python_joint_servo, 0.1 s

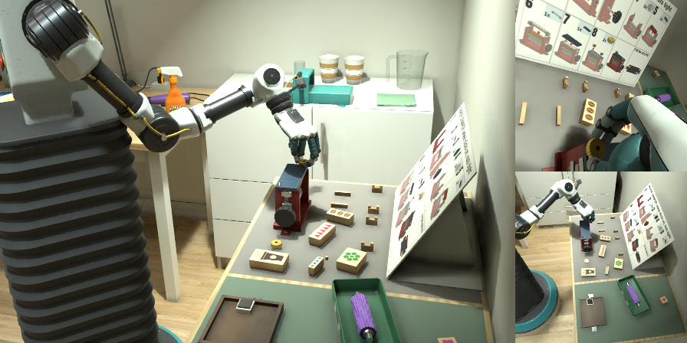R joints 30 -9 74 -43 -92 69, 543 -256 134, 1 1 -100, 31 -95 -1, 19, tips 14 30 124, 24 64 124, 6 64 124, -10 42 56, -22 42 51. Torso joints 424. Base. Camera -117 -1439 728, 37 83 -42, 90 -43 -4
arm.servo_j([0.532, -0.158, 1.295, -0.750, -1.612, 1.210])
arm.gripper.move(0.019)
arm.move_thumb(0.014, 0.030, 0.124)
arm.move_index(0.024, 0.064, 0.124)
arm.move_middle(0.006, 0.064, 0.124)
arm.move_ring(-0.010, 0.042, 0.056)
arm.move_little(-0.022, 0.042, 0.051)
torso.move(0.424)
base.move(0.000, 0.000, 0.000)

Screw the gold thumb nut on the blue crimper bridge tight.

arm.servo_j([0.709, -0.155, 0.985, -0.762, -1.831, 1.712])
arm.gripper.move(0.004)
arm.move_thumb(0.018, 0.048, 0.118)
arm.move_index(0.023, 0.058, 0.123)
arm.move_middle(0.006, 0.058, 0.122)
arm.move_ring(-0.010, 0.044, 0.056)
arm.move_little(-0.021, 0.041, 0.051)
